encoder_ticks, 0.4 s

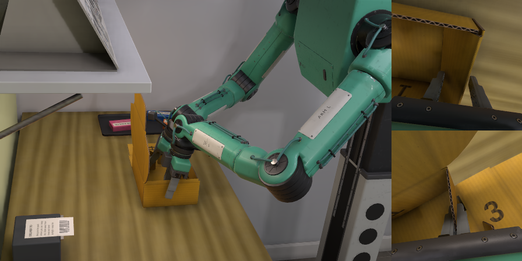R joints 17 26 -48 97 0 -76 67, 567 -190 26, 50 -17 -85, -31 -95 1, 2. L joints 44 18 -78 90 34 -82 71, 542 17 54, 24 1 -97, -2 100 0, 46. Torso joints 867. Base. Camera 822 1290 862, -24 -87 -42, -97 22 9
2246,2342,1506,3150,2053,1178,2808,2,2553,2252,1163,3077,2432,1116,2860,46,867,0,0,2048

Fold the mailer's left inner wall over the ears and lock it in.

2236,2343,1502,3146,2028,1201,2826,4,2549,2229,1156,3003,2475,1147,2830,46,867,0,0,2048
